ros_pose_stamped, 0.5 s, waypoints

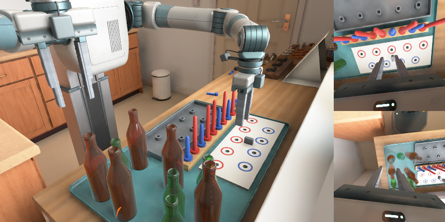R 485 -382 313, 0 0 -100, 26 97 0, 50. L 697 55 111, -1 0 -100, 0 100 0, 40. Base. Camera 909 -606 498, -55 69 -47, 80 60 -5
right_pose: {position: {x: 0.4849, y: -0.3819, z: 0.3129}, orientation: {x: -0.130, y: -0.992, z: 0.001, w: 0.002}}
right_gripper: {position: 0.0501}
left_pose: {position: {x: 0.6975, y: 0.0551, z: 0.1106}, orientation: {x: 0.000, y: -1.000, z: 0.001, w: 0.004}}
left_gripper: {position: 0.0397}
base: {forward: 0.0000, left: 0.0000, turn_left: 0.000}

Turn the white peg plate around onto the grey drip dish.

right_pose: {position: {x: 0.4848, y: -0.3820, z: 0.3128}, orientation: {x: -0.130, y: -0.992, z: -0.003, w: 0.001}}
left_pose: {position: {x: 0.7213, y: 0.0692, z: 0.0765}, orientation: {x: 0.000, y: -1.000, z: -0.001, w: 0.000}}
base: {forward: 0.0000, left: 0.0004, turn_left: 0.000}
